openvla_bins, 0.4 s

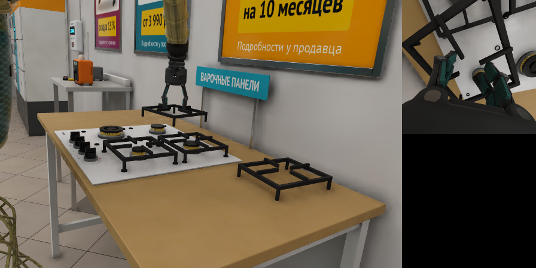R -105 -112 1253, -7 97 24, -100 -7 -2, 61. Base. Camera 344, 7 -97 -24

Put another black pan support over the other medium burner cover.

82 135 180 126 166 137 116 128 128 128
